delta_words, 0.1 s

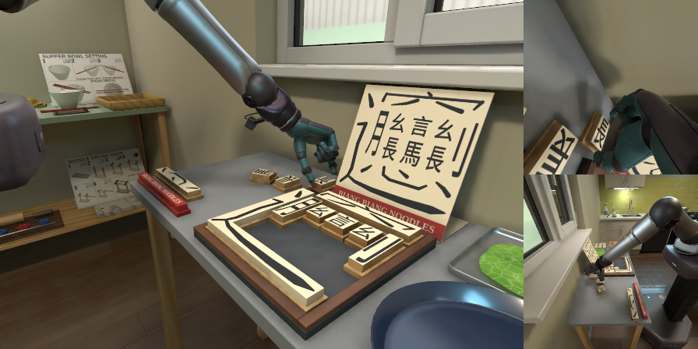R 138 249 682, 31 87 -40, 79 0 61, 40, tips 15 9 124, 15 84 125, 6 43 74, -10 40 66, -21 39 59. Base. Camera 288, 0 35 94, 100 1 0

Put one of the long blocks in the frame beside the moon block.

R right 1 down 13 tipaway 0 close 7t500505500i500495500m500500500r500500500l499500500
